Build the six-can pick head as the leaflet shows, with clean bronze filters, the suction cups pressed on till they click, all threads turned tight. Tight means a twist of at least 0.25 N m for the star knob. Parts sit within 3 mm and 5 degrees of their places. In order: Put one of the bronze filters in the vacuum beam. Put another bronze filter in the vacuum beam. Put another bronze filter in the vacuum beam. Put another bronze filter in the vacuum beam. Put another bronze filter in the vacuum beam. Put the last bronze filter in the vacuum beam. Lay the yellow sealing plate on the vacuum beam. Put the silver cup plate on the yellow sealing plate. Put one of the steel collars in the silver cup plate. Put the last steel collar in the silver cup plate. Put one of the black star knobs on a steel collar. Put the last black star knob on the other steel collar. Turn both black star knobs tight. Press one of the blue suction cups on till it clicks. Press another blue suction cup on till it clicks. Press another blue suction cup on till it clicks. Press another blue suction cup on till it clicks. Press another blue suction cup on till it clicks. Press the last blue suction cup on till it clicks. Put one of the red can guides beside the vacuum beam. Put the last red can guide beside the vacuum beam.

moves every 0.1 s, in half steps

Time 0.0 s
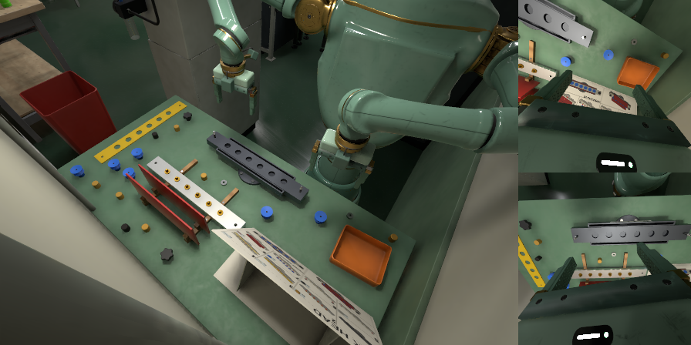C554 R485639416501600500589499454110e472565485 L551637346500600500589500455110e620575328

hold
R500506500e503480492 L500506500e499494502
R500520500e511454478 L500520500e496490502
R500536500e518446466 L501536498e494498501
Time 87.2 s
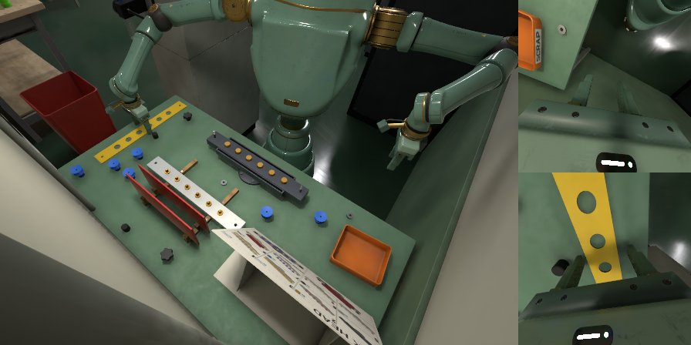C554 R381702453500600500422500563077e411613510 L608660376500600500539500592042e667592416

R500502500
hold
hold
R500502500500500500460
R500502500500500500460
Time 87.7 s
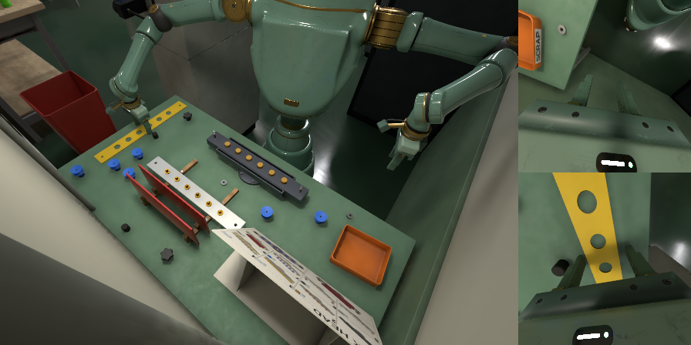C554 R381702453500600500422500563058e411613510 L608660376500600500539500592042e667592416

R499502502500502500460
R499500502500502500490
R499496502500500500490
R499478502500500500490
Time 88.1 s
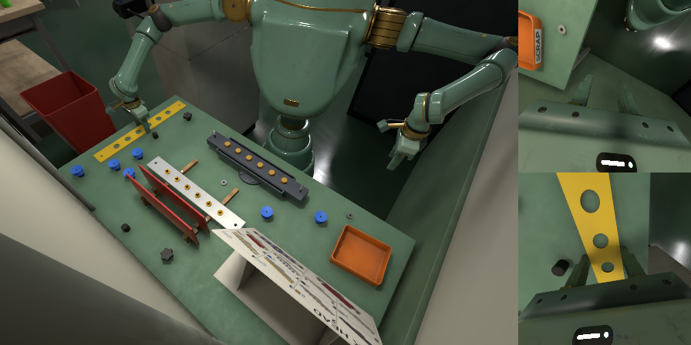C554 R381702453501600500422500563055e411613510 L608660376500600500539500592042e667592416

R503456500
R509432495500504500500
R519422490500508500500
R534422481500514500500
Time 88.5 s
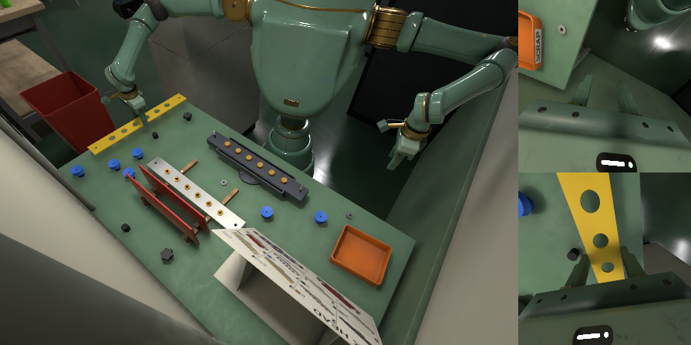C554 R383688452500600500425500566055e410604512 L608660376500600500539500592042e667592416

R550432474500518500500
R561444467500522500500
R567456462500526497500
R574470457500530497500
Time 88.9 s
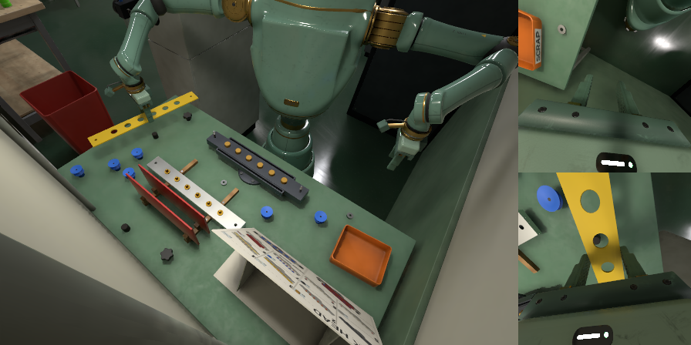C554 R396677444500600500438500578055e410600513 L608660376500600500539500592042e667592416

R578480455498530499500
R578486455500530500500
R578488455500530500500
R579492454498532499500
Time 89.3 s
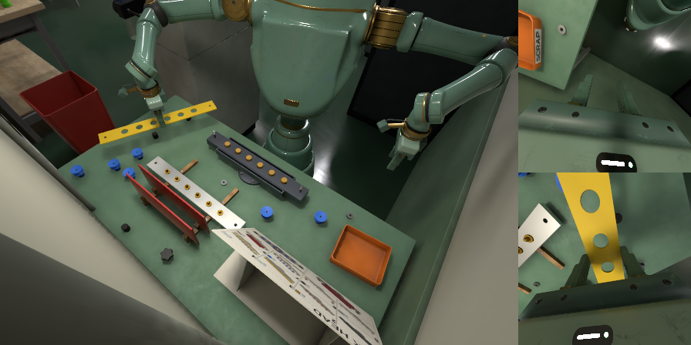C554 R412674435499600500457500590055e410608508 L608660376500600500539500592042e667592416

R581496455498532499500
R580496457501530498500
R580494457501530498500
R578494455498530499500
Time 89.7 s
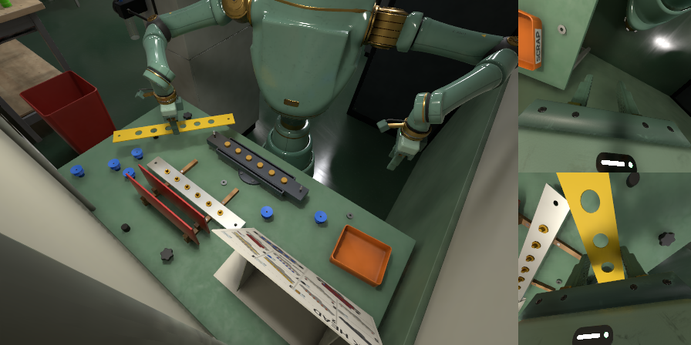C554 R429673426500600500479500598055e411618498 L608660376500600500539500592042e667592416

R581496455498530499500
R580496457498530499500
R580494457500530500500
R577494457501530498500
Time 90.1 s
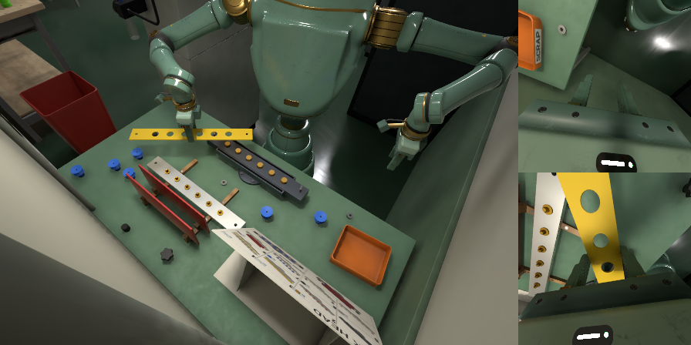C554 R445672416500600500501500600055e414624484 L608660376500600500539500592042e667592416

R578494455500530497500
R578494455498532499500
R577494457498532499500
R580494457498530499500
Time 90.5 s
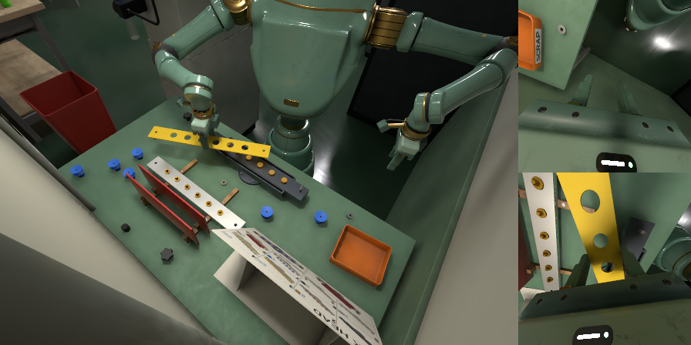C554 R462672407501600500524500597055e420626468 L608660376500600500539500592042e667592416

R580494457498530499500
R578494455500530500500
R577496457500530500500e549504431
R577496457498530499500
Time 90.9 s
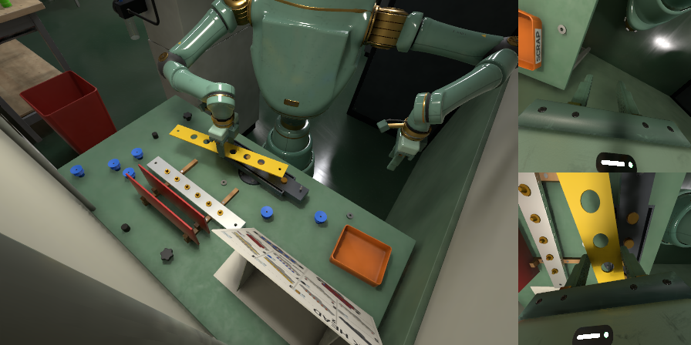C554 R478671398500600500545500589055e429626453 L608660376500600500539500592042e667592416

R577498460498530499500
R571500460498528499500
R562504465498524499500
R542510477498516499500
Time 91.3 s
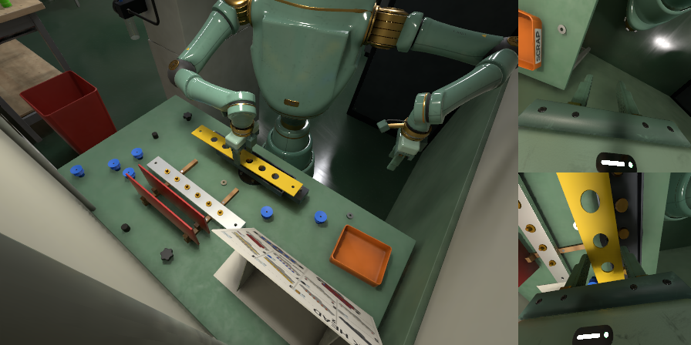C554 R492672390500600500561500579055e439626441 L608660376500600500539500592042e667592416

R520512491
R507508498498502499500
hold
hold
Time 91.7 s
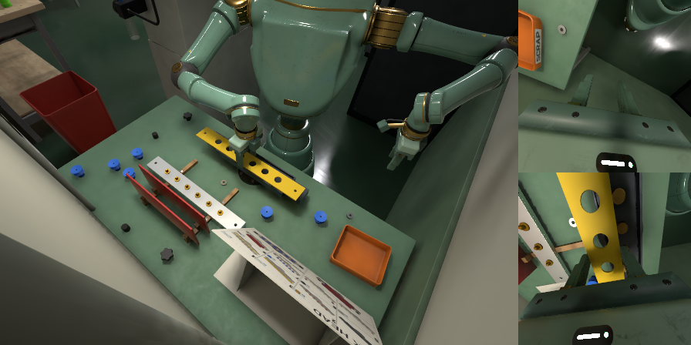C554 R494673389501600500563500578055e442627440 L608660376500600500539500592042e667592416

R508502512502500501500
R517506524503500503500
R524510530e506512502
R527512533
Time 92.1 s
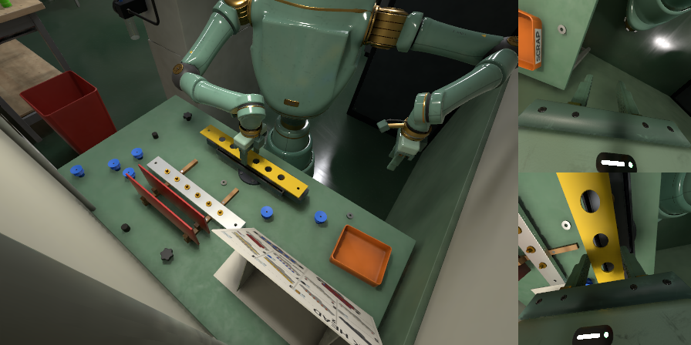C554 R498675394500600501563500578055e442628440 L608660376500600500539500592042e667592416

R524514527
R516514521
R508508512
hold
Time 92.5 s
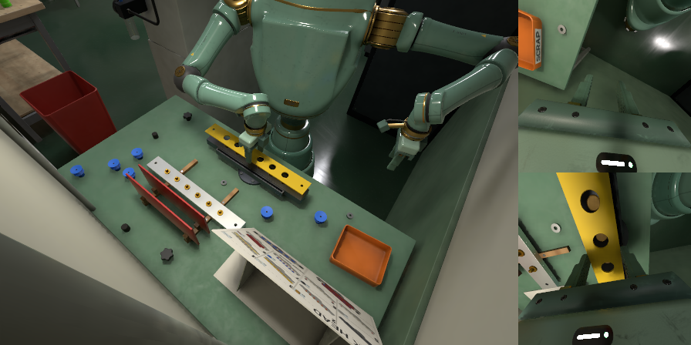C554 R500677397500600501563499578055e443630440 L608660376500600500539500592042e667592416

hold
R500500500
R500504500
R502508501
R502508501
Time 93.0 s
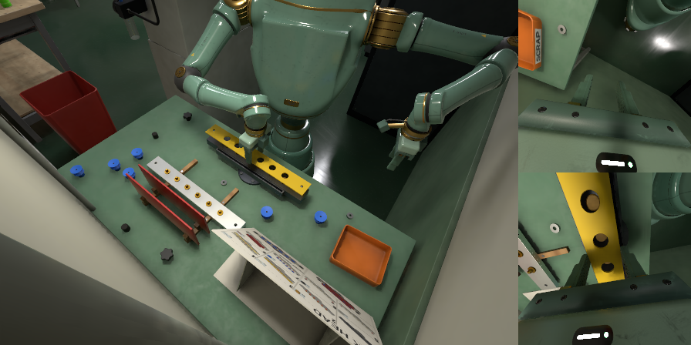C554 R501679397500600501563499578055e443631441 L608660376500600500539500592042e667592416

R502508501
R500510500
R500510500
R500510500
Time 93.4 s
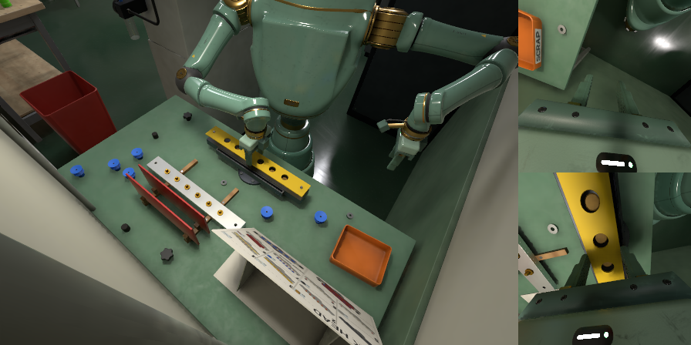C554 R501681397500600501563499578055e444632441 L608660376500600500539500592042e667592416

R500508500
R502508501
R500510503
R500512503
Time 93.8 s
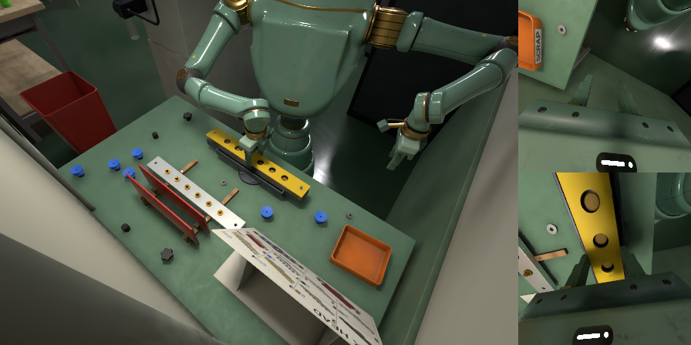C554 R501682397500600500563500578055e444633442 L608660376500600500539500592042e667592416

R500498500
hold
hold
R502500501
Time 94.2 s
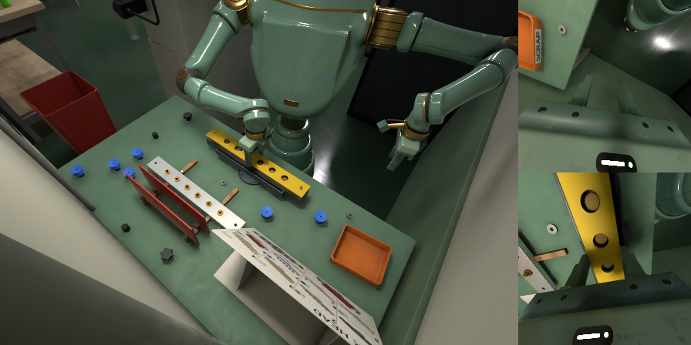C554 R501682397500600501563499578055e444633442 L608660376500600500539500592042e667592416

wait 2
R502500501
R502504501
R502510501
R502514501
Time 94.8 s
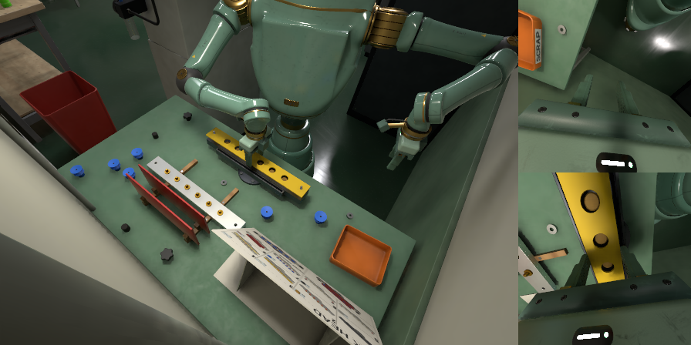C554 R501682397500600501563500578055e444633442 L608660376500600500539500592042e667592416

R500498500
hold
R500500500
hold
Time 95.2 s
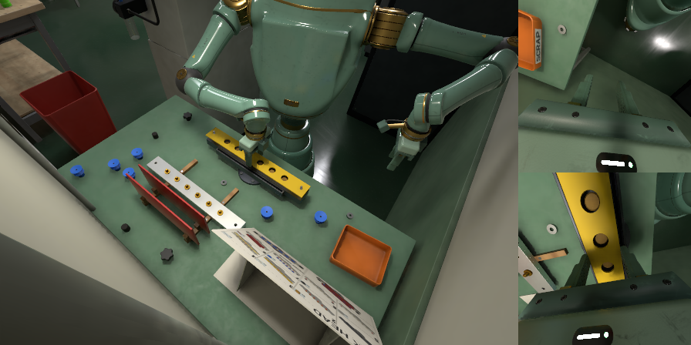C554 R501682397500600501563499578055e444633442 L608660376500600500539500592042e667592416

hold
hold
hold
R502502501
hold
R502504501
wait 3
R500504503
R502504501
R504504501
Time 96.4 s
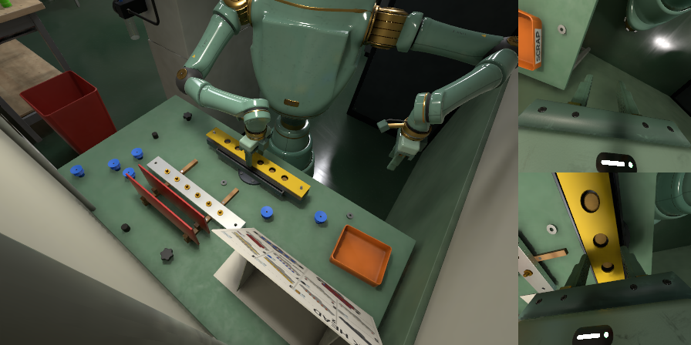C554 R501682397500600501563500578055e444633442 L608660376500600500539500592042e667592416

hold
R501504498
hold
hold
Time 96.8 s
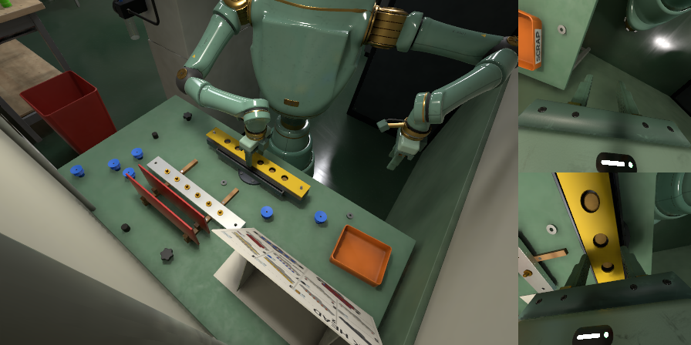C554 R501682397500600501563499578055e444633441 L608660376500600500539500592042e667592416

R500502500
R498502499
R497504500
R499504502
R499504504
hold
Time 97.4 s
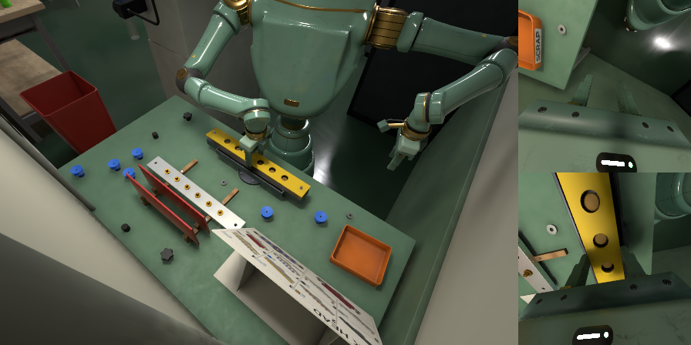C554 R501682397500600501563499578055e444633442 L608660376500600500539500592042e667592416

hold
R502500501
R502500501
R502502501502500501500
hold
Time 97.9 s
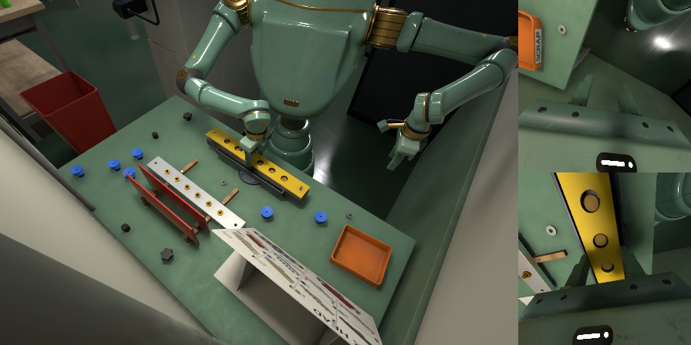C554 R501683397499600502563499578055e444633441 L608660376500600500539500592042e667592416

R500502503503500503500
R499502502
R499504502503500503500
R499504502
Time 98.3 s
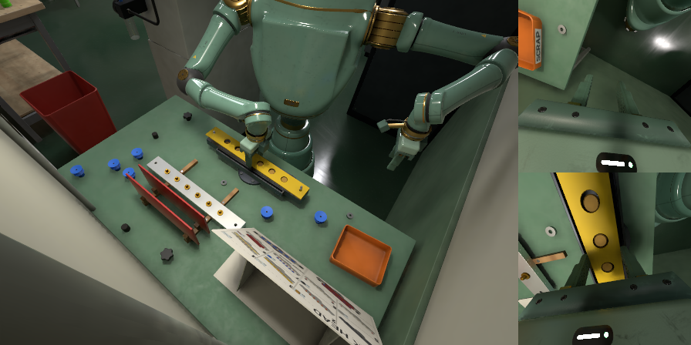C554 R500684397497600504563499578055e445633441 L608660376500600500539500592042e667592416

R499504502
R499504502
R499506502502502501500
R499506502
R497506503502502501500
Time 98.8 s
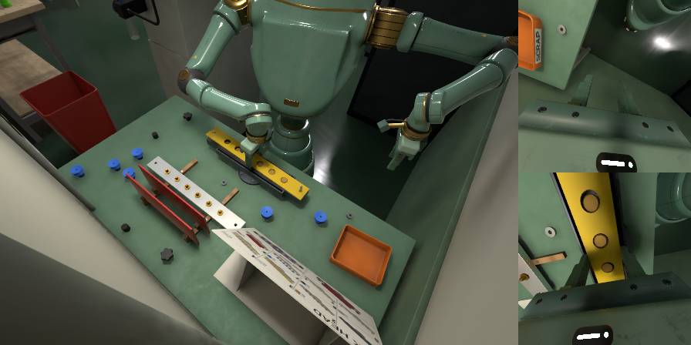C554 R501684397497600504563499578055e446633440 L608660376500600500539500592042e667592416

hold
R499506502503500503500
hold
R499504502503498500500
hold
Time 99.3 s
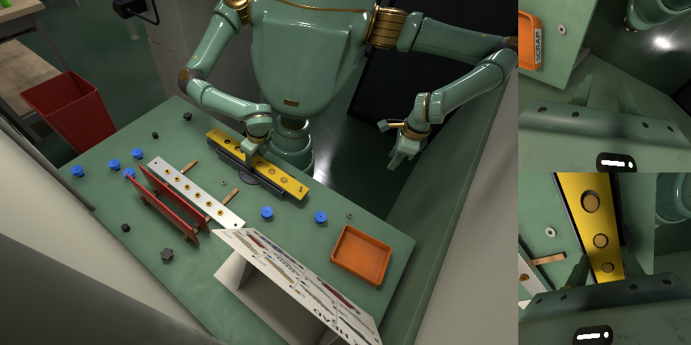C554 R501684397496600505563498578055e446633440 L608660376500600500539500592042e667592416

R500500500500500500500
hold
hold
hold
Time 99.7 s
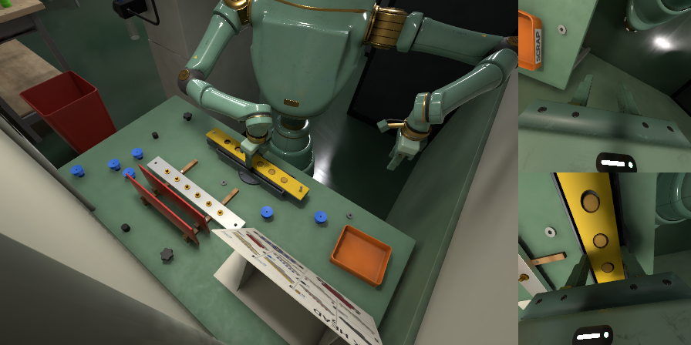C554 R501685397497600505562498578055e446633440 L608660376500600500539500592042e667592416

hold
hold
R500504500
R500508500
R499510502
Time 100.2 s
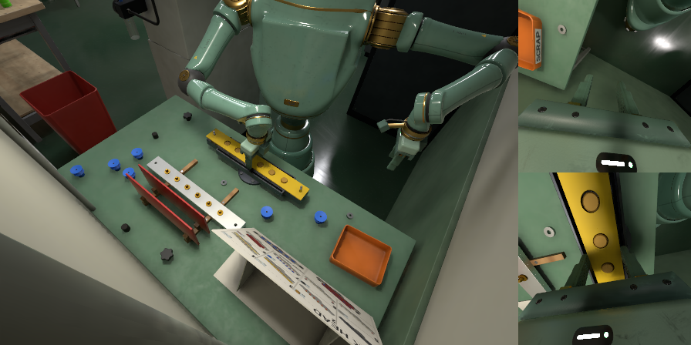C554 R501686397497600505562498578055e446633440 L608660376500600500539500592042e667592416

R499510502
R499510502
R499508502
hold
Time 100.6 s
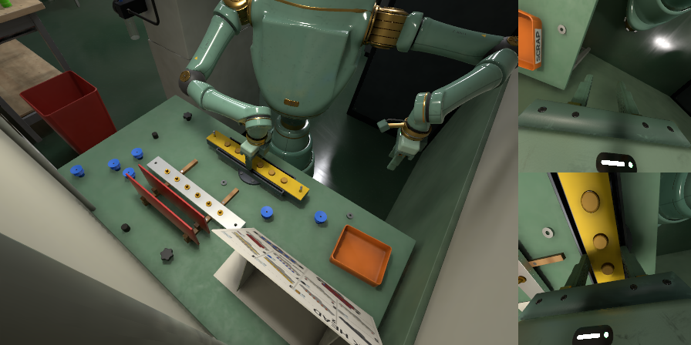C554 R501687397497600504563499578055e446634441 L608660376500600500539500592042e667592416

hold
R500500500500500500500
hold
hold
hold
R500498500
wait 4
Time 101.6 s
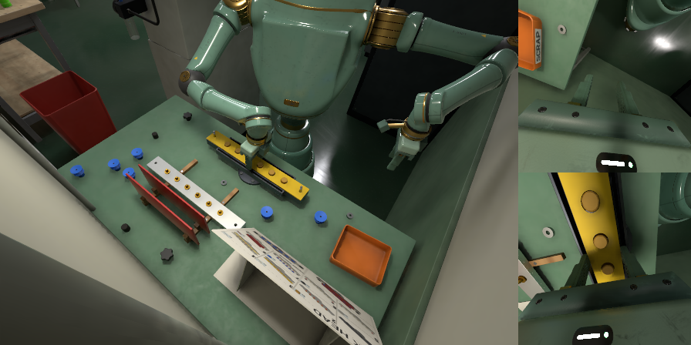C554 R501687397497600504563499578055e446634441 L608660376500600500539500592042e667592416

R500500500500500500519
hold
hold
hold
R500494503
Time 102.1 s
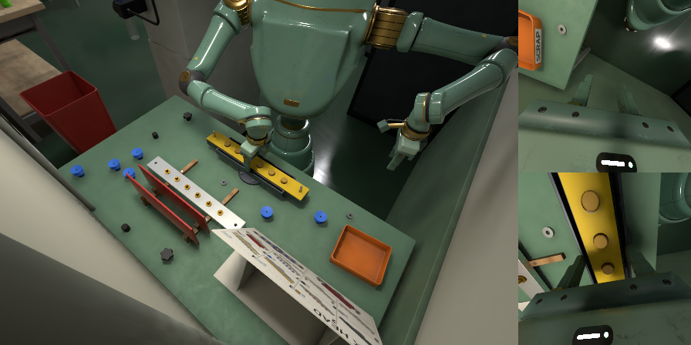C554 R501687397497600504563499578074e446634441 L608660376500600500539500592042e667592416

R500482503502500501500
R493470499
R481464492
R461468481
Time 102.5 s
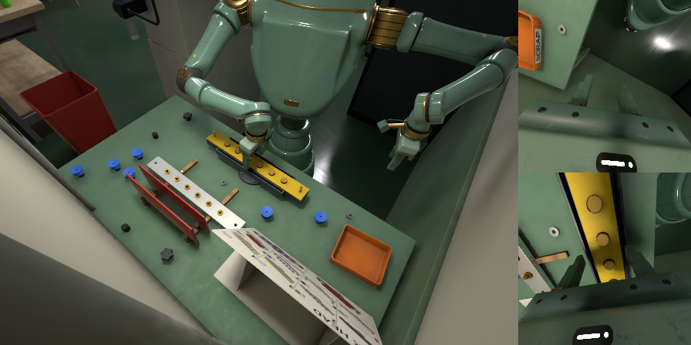C554 R499682397496600505562499578074e444630440 L608660376500600500539500592042e667592416

R437478469498500499500
R421486461
R412494456498500499500
R410498455498500499500
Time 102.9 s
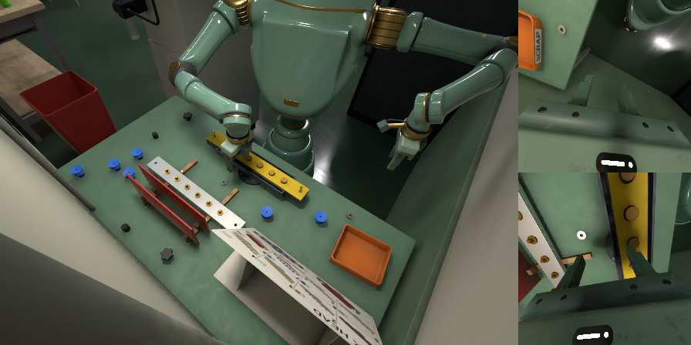C554 R484679389497600504562499578074e439627442 L608660376500600500539500592042e667592416

R410500455497500497500e486502514
R410500455e491502511
R407502455497500500500e496500505
R410506455497500500500
